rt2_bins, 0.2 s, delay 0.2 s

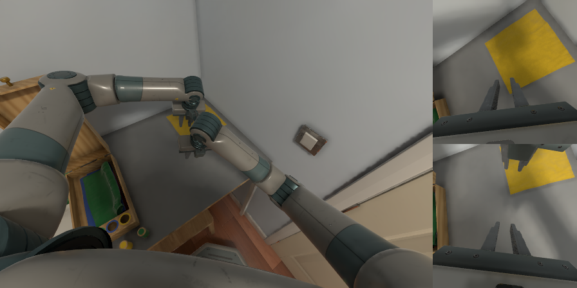R 487 181 110, 22 32 -92, 42 -88 -21, 31. L 658 262 110, 23 32 -92, 42 -88 -20, 31. Base. Head 10 52. Camera 130 16 675, 60 11 -79, 17 -98 0

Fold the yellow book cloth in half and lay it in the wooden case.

0 141 128 127 126 125 133 188 140 132 127 126 125 133 184 128 128 128 128 128
